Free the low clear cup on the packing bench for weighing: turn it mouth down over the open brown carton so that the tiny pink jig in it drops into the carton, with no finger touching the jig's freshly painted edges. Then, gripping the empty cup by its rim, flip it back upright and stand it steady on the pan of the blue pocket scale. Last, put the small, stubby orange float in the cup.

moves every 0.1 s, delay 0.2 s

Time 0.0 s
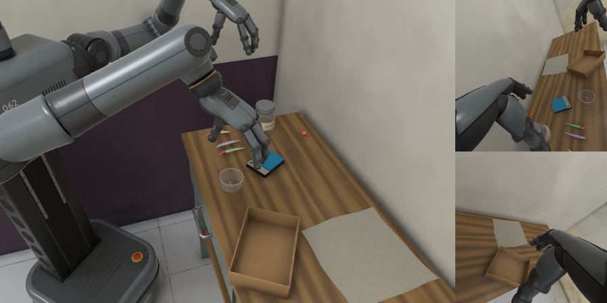C540 R505610385499600500589501454096t517487622i529606624m506607625r482607621e413576344 L503596482500600500411500546096t517513622i529394623m506393625r482393621e437610542

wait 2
Lr501511501
Lr504542495
Lr505563468
Lr504554450
Lr501527455
hold
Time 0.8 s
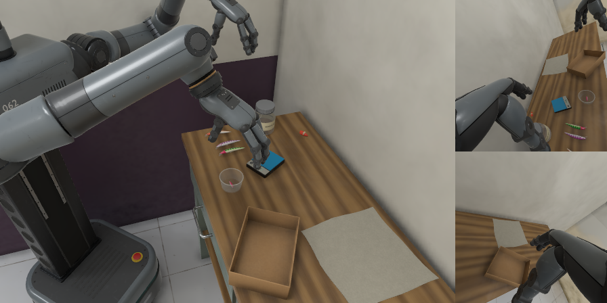C540 R505610385499600500589501454096t517487622i529606624m506607625r482607621e413576344 L503596482500600500411500546096t517513622i529394623m506393625r487455594e437610542

hold
R499500499 L500501499m500501500r500499495
R495500495 L500506496500504499500t500494502i499506501m500506500
R489500489 L500514491499508499500t500489502i499511501m500512500
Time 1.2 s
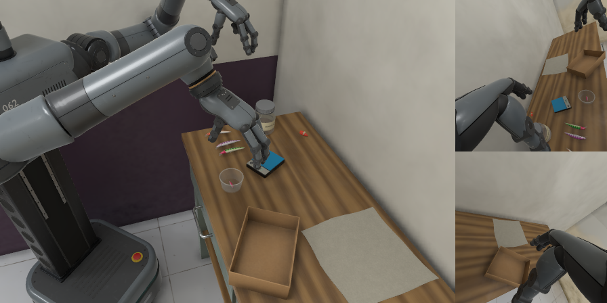C540 R505610385499600500589501454096t517487622i529606624m506607625r482607621e413576344 L503597482500600500411500546096t517513622i529394623m506393625r487461570e437610542

R480500478 L501527482498514498500t500488502i499511501m500512500
R472500469 L501539475498520496500t500489500i499512500m500512500
R466499463 L501548469498523496500t500490500i499512500m500512500
R463500461 L502552467497524496500t500491500i499511500m500512500
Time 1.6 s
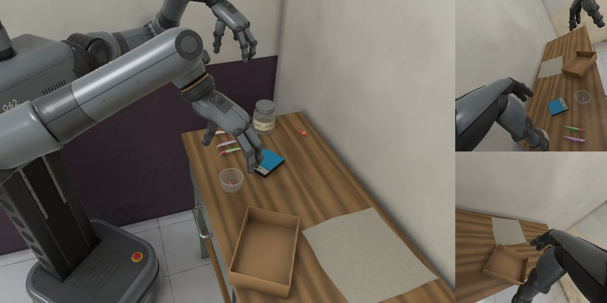C540 R497610377500600500589500454096t517487622i529606623m506607625r482607621e406576334 L503608475503600498423504563077t517500624i528407625m506406625r487460567e436619541

R462500460 L502553467496525497500t500489500i499511500m500512500
R463500461 L502553467495525497500t500489500i499512500m500512500
R466499464 L502554467495525497500t500491500i499511500m500511500
R470499468 L503554467495524498500t500491500i500505500m500505500
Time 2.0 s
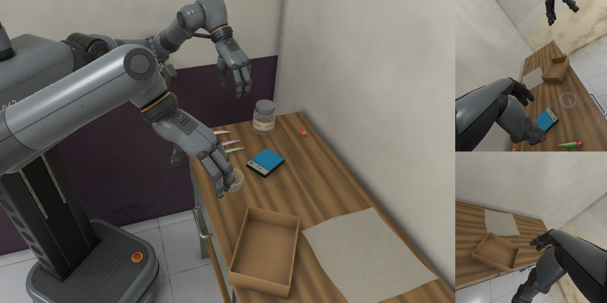C540 R483610363500600500589500454096t517487622i529606623m506607625r482607621e388578320 L503627462505600492447510584054t517490624i527419625m506419625r487460567e434630538

R477500474 L503553467495524498500t500500499m500501500
R483500482 L503552468495525499500t500493499i500505499m500505499r500500499
R490500489 L503549472495524499500t500499500i500502500m500502500r500500499
R496500495 L502543477495523499500t500496500m500502500r500501500
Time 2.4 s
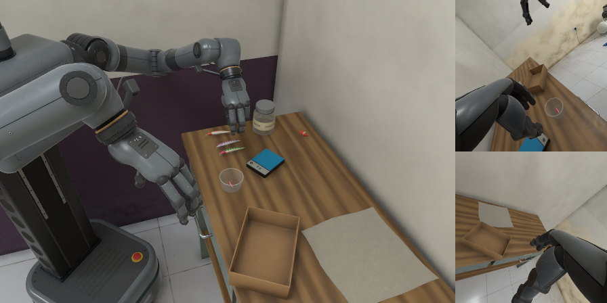C540 R471610350500600500589500454096t517487622i529606623m506607625r482607621e374578313 L504650447503598483481518597039t517482624i526427625m506426625r487460567e437639531

R499500499 L501534485496519500500t500494499i500503499m500503499r500500499
L501525491497515500500t501484497i499508499m500508498r500500497
L500514497498509499500t500499500i500501500m500501500r500499500
L500507499499504500500i500497501m500497501r500500501
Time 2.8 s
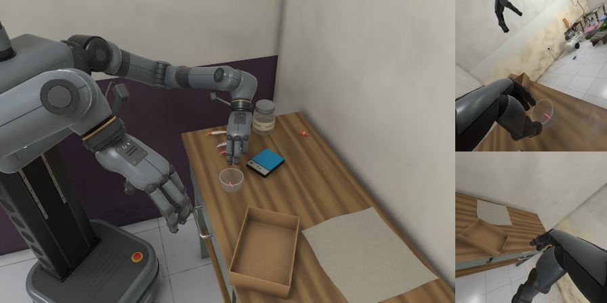C540 R469610348499600500589501454096t517487622i529606623m506607625r482607621e373578313 L505668438496597476514525596025t517474623i525432624m506432623r487460565e442644522

L500502501500501500500
hold
hold
Li500499500
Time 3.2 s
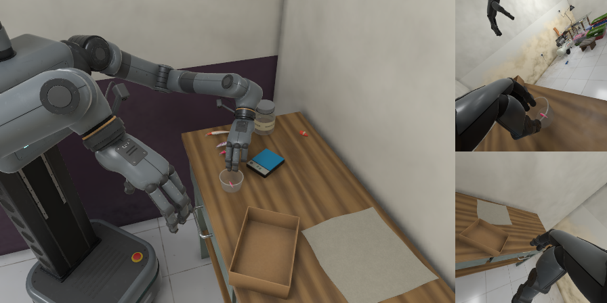C540 R469610348499600500589501454096t517487622i529606623m506607625r482607621e373578313 L505670438495597475518525595031t517477623i526430625m506429624r487460566e442644521

L500500500t500497500i500503500m500502500
L498505500t500495500i499506500m500505500
L497510500
L497513501t500496500i499506500m500505500
L499514500t500497500i499506500m500505500
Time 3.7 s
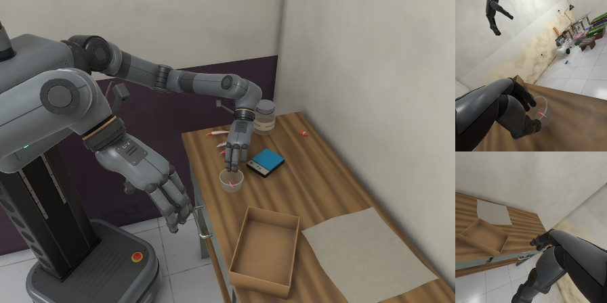C540 R469610348499600500589501454096t517487622i529606623m506607625r482607621e373578313 L504673438495597475518525595022t517473623i525435625m506434624r487460566e442645521

L499511500t500497500i499506500m500505500
L499506500t500497500i499506500m500505500
Lt500496500i499506499m500505500
L500500500t500496500i499506499m500505500
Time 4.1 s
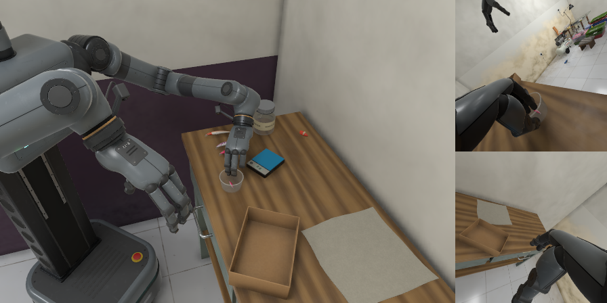C540 R469610348499600500589501454096t517487622i529606623m506607625r482607621e373578313 L504677438495597475518525595013t517470623i525441625m506439625r487460566e440646521

Lt500496500i499506500m500505500
Lt500496500m500505500
Lt500496500m500505500
Lt500498500i500502499m500501500
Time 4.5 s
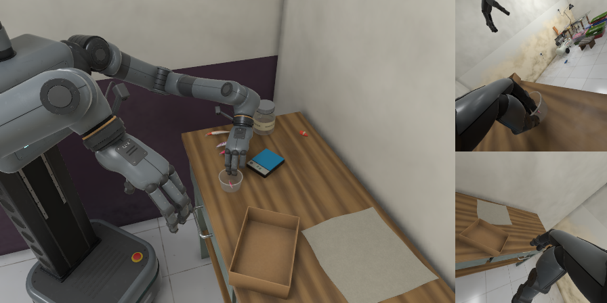C540 R469610348499600500589501454096t517487622i529606623m506607625r482607621e373578313 L504677438495597475518525595003t517466624i524447625m506445625r487460566e440646521

Lt500495498i500504498m500501498r500500499
Lt501490497i500506498m500502498r500500497
Li500506498m500504498
Lt501490497i499507498m500505498r500500497
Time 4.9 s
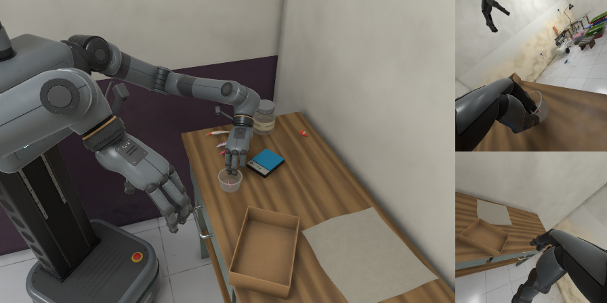C540 R469610348499600500589501454096t517487622i529606623m506607625r482607621e373578313 L504677438495597475518525595001t517465623i524448625m506445624r487460565e441646521

L500499500t501490497r500500497
L500494500
L500487500r500500497
L500476498500498500500
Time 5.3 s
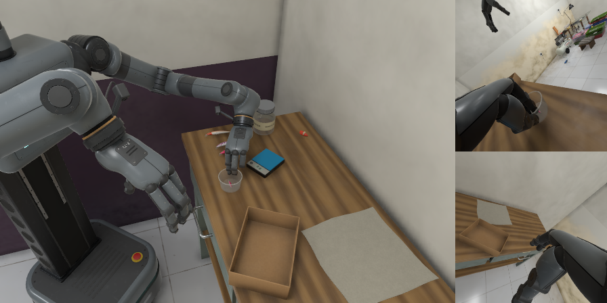C540 R469610348499600500589501454096t517487622i529606623m506607625r482607621e373578313 L504676438495597475518525595001t517465623i524448625m506446624r487460561e441646521

L502467493500495500500r500499497
L506462482500490500500
L511463470500484499500
L515475459501481495500r500499498
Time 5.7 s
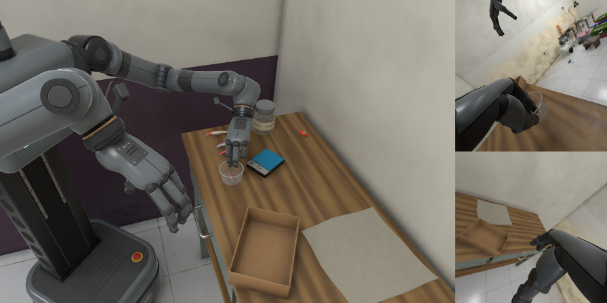C540 R469610348499600500589501454096t517487622i529606623m506607625r482607621e373578313 L505661432498597475507525597001t517465623i524448625m506446624r487459558e443643521

L517487452501480491500
L518495448503482486500
L520499447506486481500
L521501446510490477500
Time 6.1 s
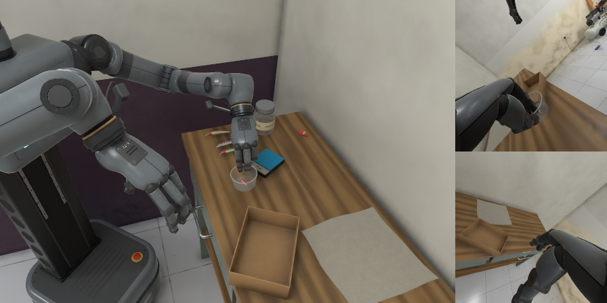C540 R469610348499600500589501454096t517487622i529606623m506607625r482607621e373578313 L513656412519596481484522596001t517465623i524448625m506446624r487458556e450643514

L520502446513492476500
L519501447516493477500
L517501451519494478500
L514501459522496480500
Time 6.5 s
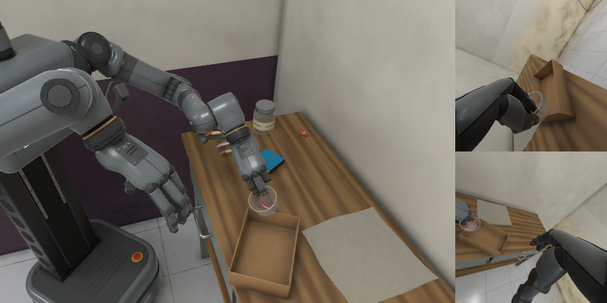C540 R469610348499600500589501454096t517487622i529606623m506607625r482607621e373578313 L523656390551586503478509597001t517465623i524448625m506446624r487458556e459643493

L510500468523498482500
L507499480524505484500
L505498491525512485500
L503497498524517485500
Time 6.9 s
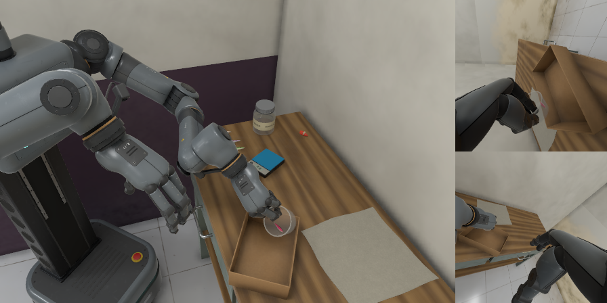C540 R469610348499600500589501454096t517487622i529606623m506607625r482607621e373578313 L527655379569568526478486597001t517465623i524448625m506446624r487458556e465636473

L502498500523520484500
L501499500523520481500
L500499500522519478500
L499501499520517476500
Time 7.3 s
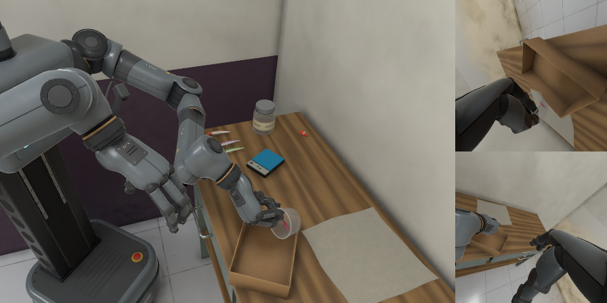C540 R469610348499600500589501454096t517487622i529606623m506607625r482607621e373578313 L529654378590537522496456590001t517465623i524448625m506446624r487458556e468631474

L498501499519515474500
L497501500518512473500
L497501499517510471500t502489497m500503499r500499500
L497499499516508469500
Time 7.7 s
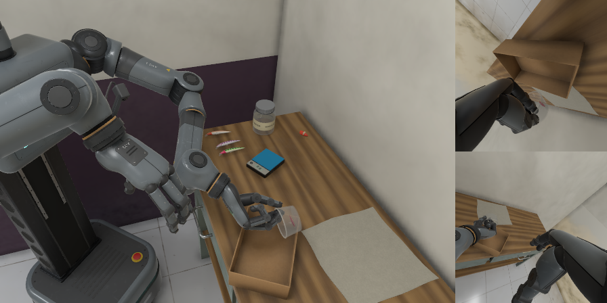C540 R469610348499600500589501454096t517487622i529606623m506607625r482607621e373578313 L528652378600495505493434575001t517465623i524448625m506446624r487458556e469630478

L497494499516506469500
L496486499515503468500
L496480499514500467500
L496476498512498467500
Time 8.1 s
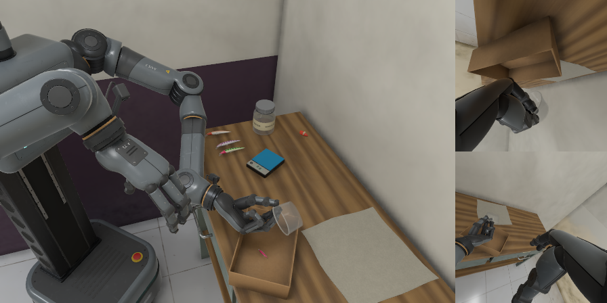C540 R469610348499600500589501454096t517487622i529606623m506607625r482607621e373578313 L526647377583445489461429559001t517464624i524448625m506446625r486457556e469630477

L497475497511497468500
L498479498508495472500e501494485
L498483499506495478500e501495484
L499490499504497486500
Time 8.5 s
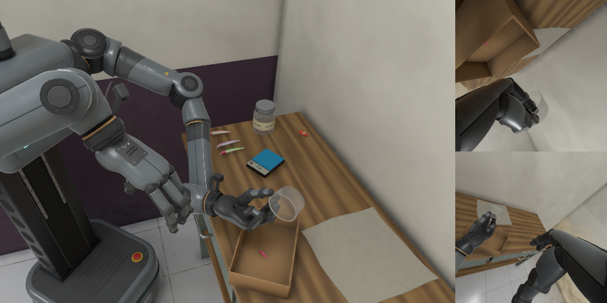C540 R469610348499600500589501454096t517487622i529606623m506607625r482607621e373578313 L524636376552416484429447547001t517464624i524448625m506446625r486457556e469628471

L500495500502498493500
L500498501500499497500
L500499500
hold
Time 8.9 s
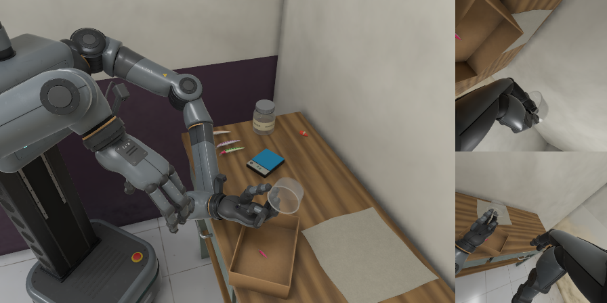C540 R469610348499600500589501454096t517487622i529606623m506607625r482607621e373578313 L524634376544412483423454544001t517464624i524448625m506446625r486457556e469627468

L500500500
L500500500500500501500
L500499501499501504500
L500498501498502508500
L501496502496503516500
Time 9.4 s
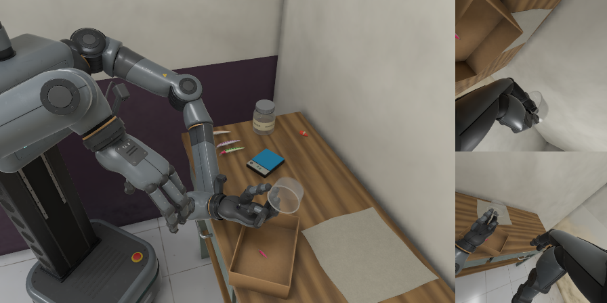C540 R469610348499600500589501454096t517487622i529606623m506607625r482607621e373578313 L524634375546413483425452545001t517464624i524448625m506446625r486457556e469627469

L502494503493505523500
L502494506490504529500
L502495511487502534500e503492524
L503497519485498536500
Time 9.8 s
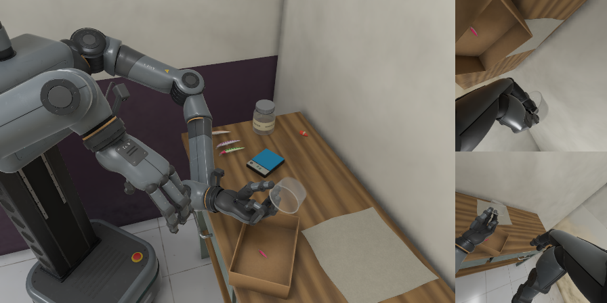C540 R469610348499600500589501454096t517487622i529606623m506607625r482607621e373578313 L525633377566426486442438552001t517464624i524448625m506446625r486457556e471625477

L503501527483493536500
L503505534480489534500
L504507538478485533500
L503508540477482531500
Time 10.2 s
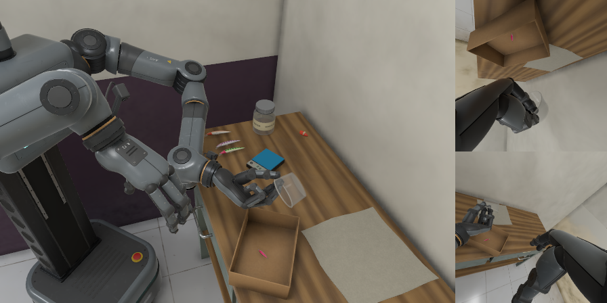C540 R469610348499600500589501454096t517487622i529606623m506607625r482607621e373578313 L527634386595469502476429566001t517464624i524448625m506446625r486457556e471624487

L502509540476480529500
L501511540474476526500
L501511540473473522500e491510516
L499512539471472518500e489512517
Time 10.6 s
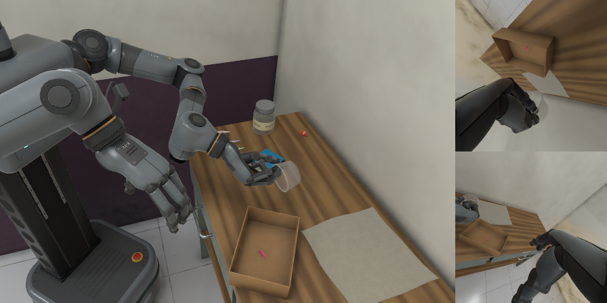C540 R469610348499600500589501454096t517487622i529606623m506607625r482607621e373578313 L529639405593520530485446583001t517464624i524448625m506446625r486457556e468627495

L499513539471470513500
L498514539470469509500
L497514538469468506500
L497514537469468504500
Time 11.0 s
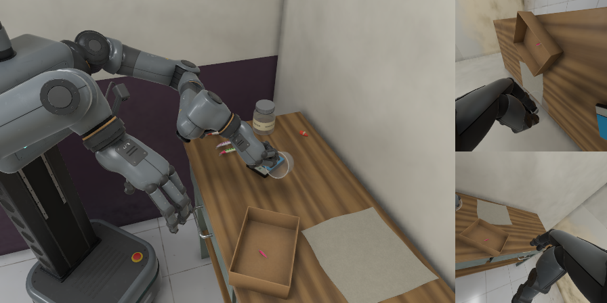C540 R469610348499600500589501454096t517487622i529606623m506607625r482607621e373578313 L528646422565559547458477588001t517464624i524448625m506446625r486457556e461634504

L497514536470468502500
L497515535470468501500
L498515533470469501500
L499516533469468500500
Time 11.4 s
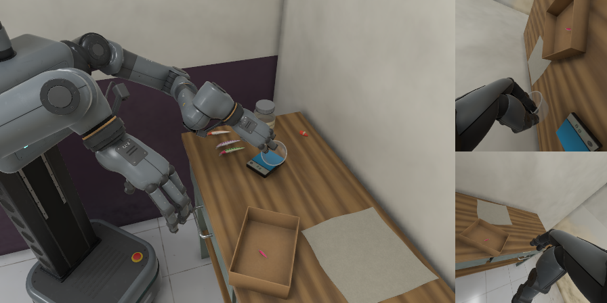C540 R469610348499600500589501454096t517487622i529606623m506607625r482607621e373578313 L526654440536586535418511556001t517464624i524448625m506446625r486457556e450645511

L500517531471469499500
L500519525476474499500
L500519519482479499500
L500517511490487499500
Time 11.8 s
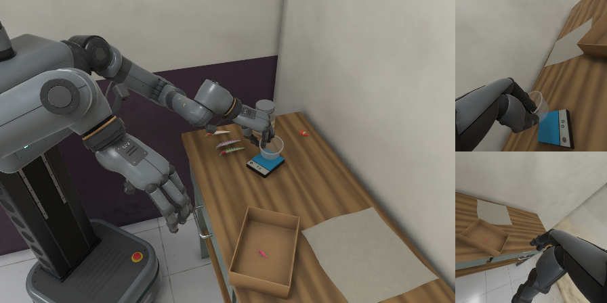C540 R469610348499600500589501454096t517487622i529606623m506607625r482607621e373578313 L526660451525596511404524512001t517464624i524448625m506446625r486457556e435656513

L500513505497494499500
L500509501
L500504500500499500500
hold
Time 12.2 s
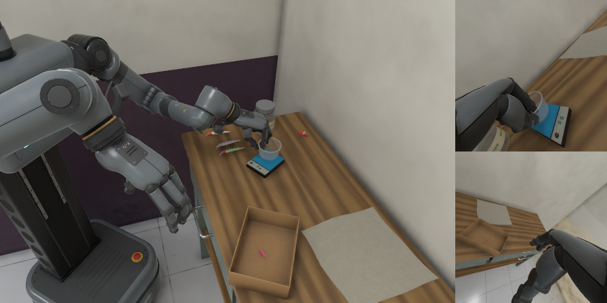C540 R469610348499600500589501454096t517487622i529606623m506607625r482607621e373578313 L526667455525597502403525493001t517464624i524448625m506446625r486457556e430660512

hold
L501503500
L502507501
L501510501
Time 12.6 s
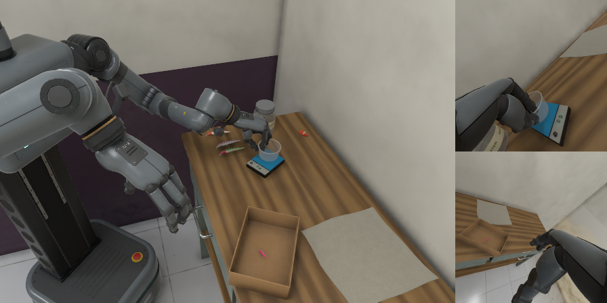C540 R469610348499600500589501454096t517487622i529606623m506607625r482607621e373578313 L526668455525597502404525492001t517464624i524448625m506446625r486457556e430660512

L500510501
L500507500
L500504500
hold
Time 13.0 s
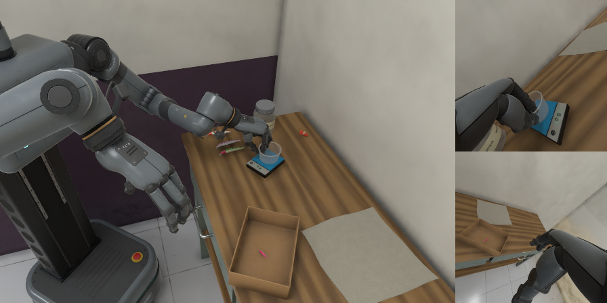C540 R469610348499600500589501454096t517487622i529606623m506607625r482607621e373578313 L527672455525597502404525492001t517464624i524448625m506446625r486457556e429661512

hold
Lt501492498i500506498m500502499
L500500500t500497499i500502499m500501499
Lt500501500i500499500m500499500
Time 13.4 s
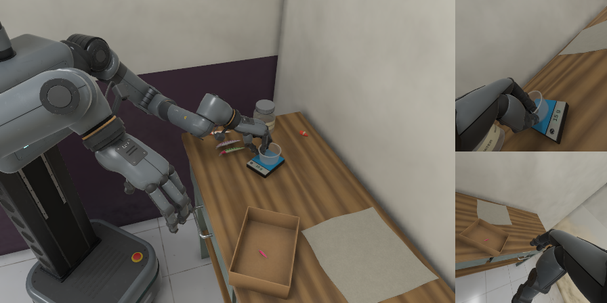C540 R469610348499600500589501454096t517487622i529606623m506607625r482607621e373578313 L527672455525597502404525492001t517464624i524448625m506446625r486457556e429661512

Lt500501500m500499500
Lt500502500i500498500m500498500
L500499500t500502500i500497500m500497500
L499496500t500506500i501490501m500493500r500501502
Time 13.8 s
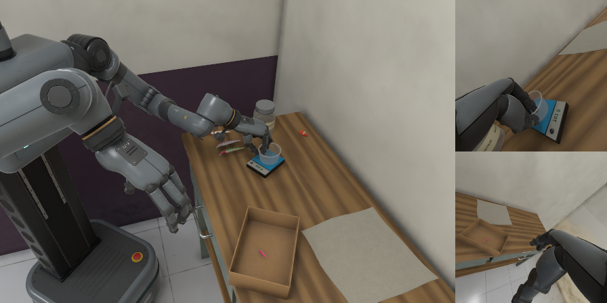C540 R469610348499600500589501454096t517487622i529606623m506607625r482607621e373578313 L527672455525597502404525492004t517466624i524447625m506445625r486457556e429661512

L499492500t500510500i501490499m500489500r500501505
L498483500t500510500i501486499m500488500r500503507e506495502
L498475500t500506500r500502507e510494502
L499473500t500502500r500501505
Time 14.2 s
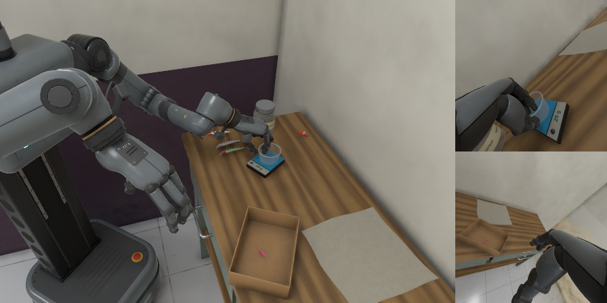C540 R469610348499600500589501454096t517487622i529606623m506607625r482607621e373578313 L526670455525597502403525492019t517473624i525438625m506436625r487458560e430660512

L499477499i500498500r500500503
L500486500r500500502
L500493500
hold
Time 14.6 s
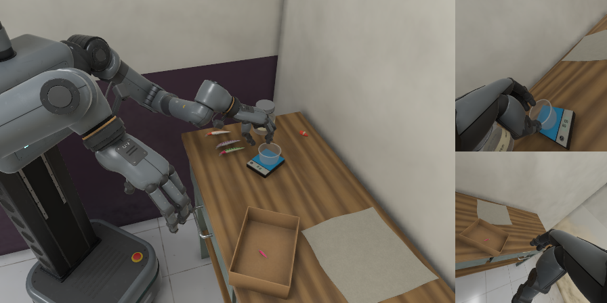C540 R469610348499600500589501454096t517487622i529606623m506607625r482607621e373578313 L526659455525597502403525492030t517477624i526430625m506430625r487460566e434658512

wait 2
Lt500501500i500498501m500501500
Lt500508501i501490502m500509494
Lt500521501i502479502m500521479
Lt501527500i503471499m500523464
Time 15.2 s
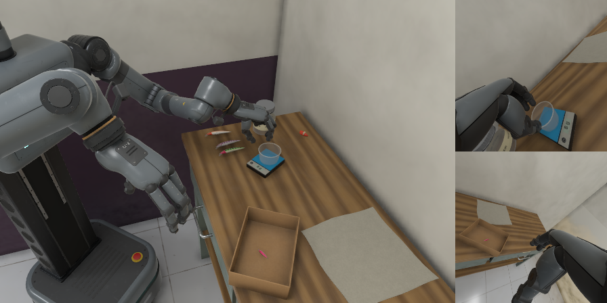C540 R469610348499600500589501454096t517487622i529606623m506607625r482607621e373578313 L526659455525597502404525492031t517477624i526429625m506430625r487460567e434658511

Lt500528497i502475497m500517460
Lt500519497m500507474
Lm500501487
Lm500500495
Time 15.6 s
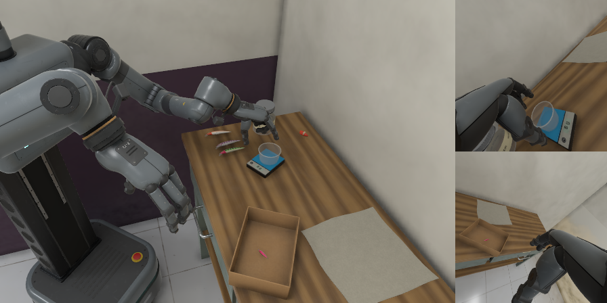C540 R469610348499600500589501454096t517487622i529606623m506607625r482607621e373578313 L526659455525597502404525492066t517509623i529397624m506456581r487460567e434658511

Li500499500m500500496
hold
hold
hold
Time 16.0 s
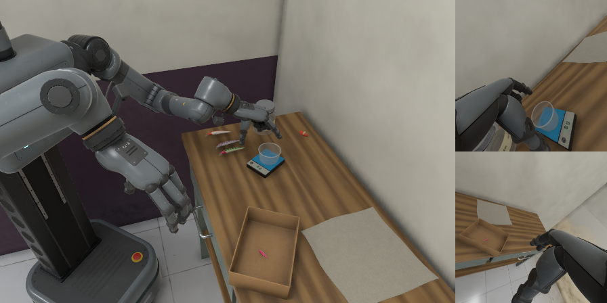C540 R469610348499600500589501454096t517487622i529606623m506607625r482607621e373578313 L526659455525597502404525492071t517513622i529394624m506456575r487460567e434658511

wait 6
L505501505500497501500t500489502i499505501
L512503511500493502500t500484501i499510501
L522506519499488503500t500483497i499511501
L531508527499484504500t500487492i499512497
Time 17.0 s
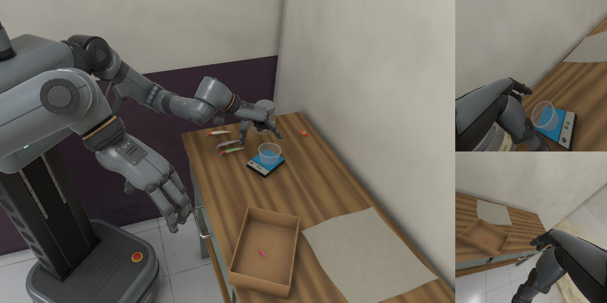C540 R469610348499600500589501454096t517487622i529606623m506607625r482607621e373578313 L528659457523597503404524487059t517504623i528400625m506456575r487460567e435658510

L537510534498481505500t500488486i499512492
L540510536498479505500t500489488i499512487e525487487
L541510538498479505500t500491492i499511487
L540510538498479504500t500497496i499509491
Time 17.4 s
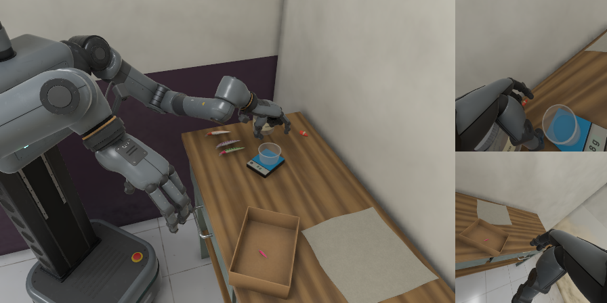C540 R469610348499600500589501454096t517487622i529606623m506607625r482607621e373578313 L544664470515599506409516461033t517487611i527417618m506456575r487460567e444654505

L540512538497479504500t500498498i500504496
L539514536497479504500t500499499i500498500
L534519532497480503500t500496500i500501500m500500499r500500499
L527523525497481502500t500499500m500500501r500499500
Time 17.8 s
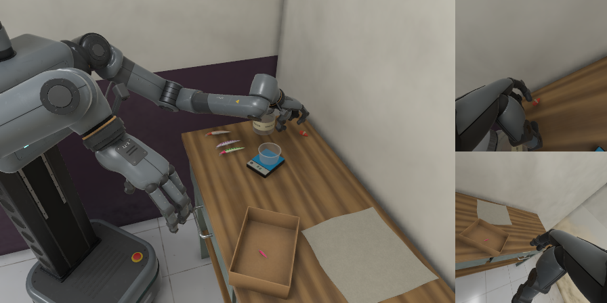C540 R469610348499600500589501454096t517487622i529606623m506607625r482607621e373578313 L559668484506600505422508437025t517483607i527425609m506456575r487460567e457645496

L516523516497483502500t500499500i500504499m500500499r500500499
L507520507498488501500t501497499i500505498m500500498r500500498
L503513502499493500500t500501500i500501500m500499500r500500501
L501506501499496500500i500499500m500500501r500500501
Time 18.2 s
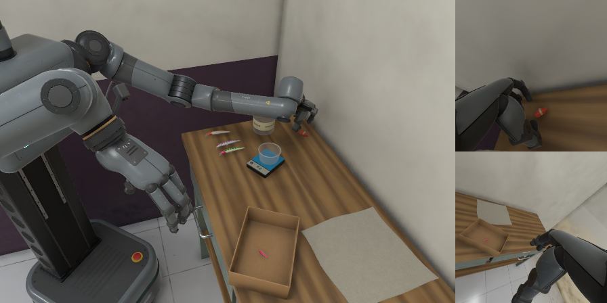C540 R469610348499600500589501454096t517487622i529606623m506607625r482607621e373578313 L569679493500600501443500418022t517480607i526427608m506456574r487460566e465637486

Li500498501
hold
hold
L501500501
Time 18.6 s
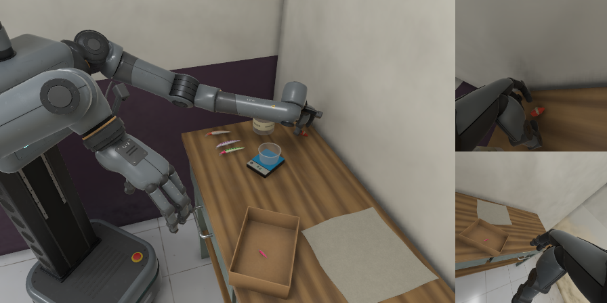C540 R469610348499600500589501454096t517487622i529606623m506607625r482607621e373578313 L569680494500600500446500416024t517482607i526426609m506456575r487460567e466635485

L502500503
L503500506
L503500507
L502500505
L501500503
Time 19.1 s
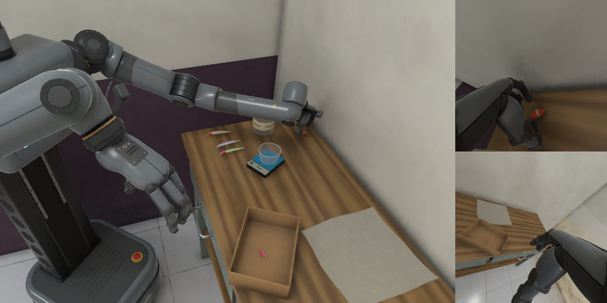C540 R469610348499600500589501454096t517487622i529606623m506607625r482607621e373578313 L570681495500600500446500416024t517482607i526426609m506456575r487460567e466634484

hold
hold
hold
L501505500t500495500i499505500
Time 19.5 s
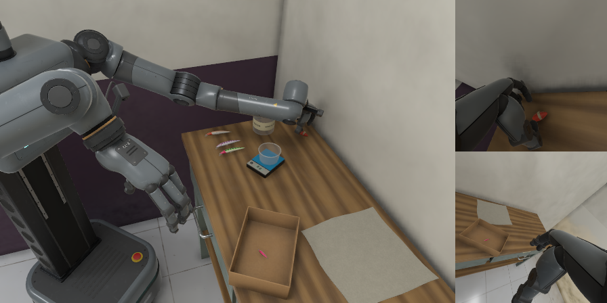C540 R469610348499600500589501454096t517487622i529606623m506607625r482607621e373578313 L571681496500600500446500416024t517482607i526426609m506456575r487460567e467633484

L501510501
L500514500
L500515500i499505500
L499511500t500499500i499505500
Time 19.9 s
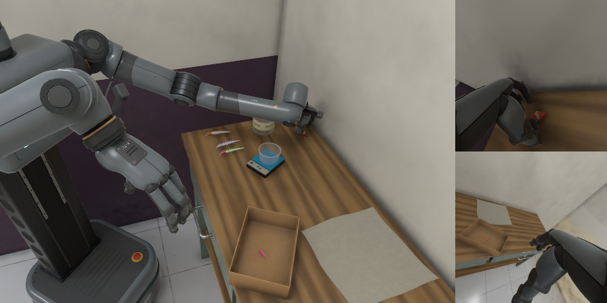C540 R469610348499600500589501454096t517487622i529606623m506607625r482607621e373578313 L571685496500600500446500416017t517477607i526431609m506456575r487460567e467633483

L500506500t500499500i500505500
L500502500t500497500i500505500
Lt500496500i500505500
Lt500496500i500505500
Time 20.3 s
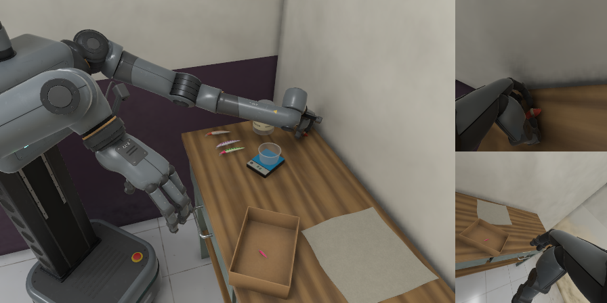C540 R469610348499600500589501454096t517487622i529606623m506607625r482607621e373578313 L571687496500600500446500416011t517475607i525437609m506456575r487460567e467633482

Lt500496500i500505500
Lt500496500i500505500
Li500505500
Lt500501500i500501500
